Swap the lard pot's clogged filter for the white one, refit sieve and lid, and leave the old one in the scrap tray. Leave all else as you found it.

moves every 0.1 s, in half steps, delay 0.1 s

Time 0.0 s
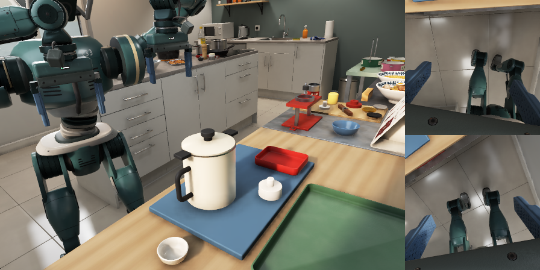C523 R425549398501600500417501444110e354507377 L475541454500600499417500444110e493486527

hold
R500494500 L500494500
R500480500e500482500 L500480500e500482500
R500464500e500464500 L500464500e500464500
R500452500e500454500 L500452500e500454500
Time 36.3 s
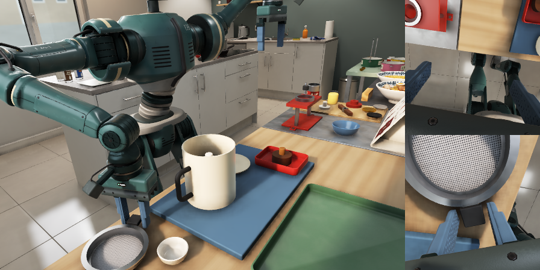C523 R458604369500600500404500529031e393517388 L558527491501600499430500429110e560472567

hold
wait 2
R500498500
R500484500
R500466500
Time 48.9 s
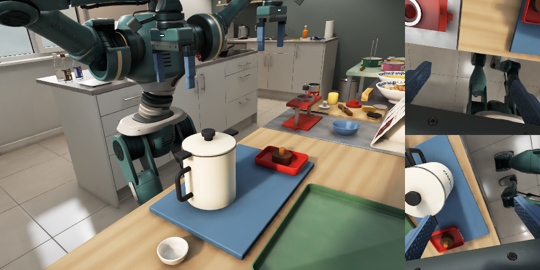C523 R482537419500600500433500574110e413487389 L558527491501600499430500429110e560472567

hold
hold
hold
hold
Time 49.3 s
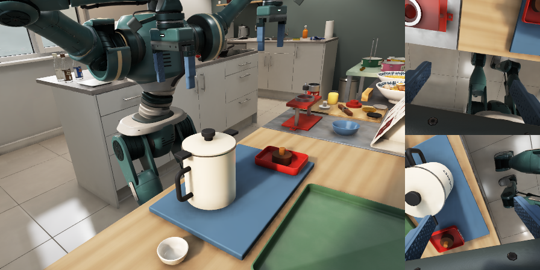C523 R482537419500600500433500574110e413487389 L558527491501600499430500429110e560472567

hold
hold
hold
hold
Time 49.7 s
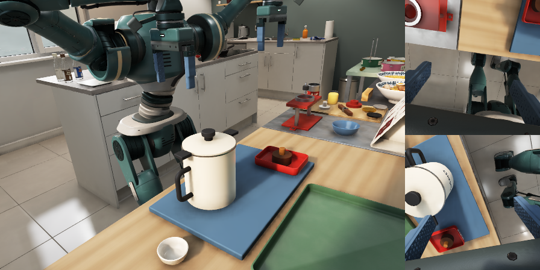C523 R482537419500600500433500574110e413487389 L558527491501600499430500429110e560472567

done
